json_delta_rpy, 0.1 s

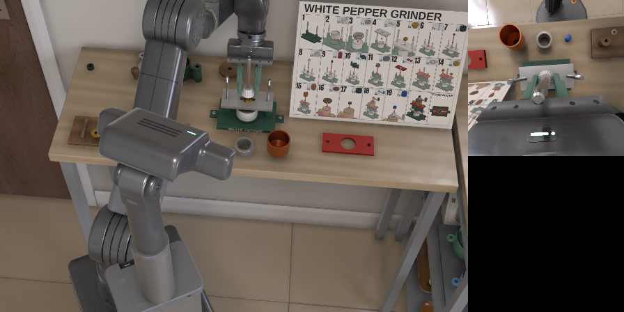R 400 -424 106, -36 20 -91, 47 88 1, 30. Base. Camera -629 86 1372, 54 -25 -80, -41 -91 1

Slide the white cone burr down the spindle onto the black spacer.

{"arm": {"grip": 0.38}}
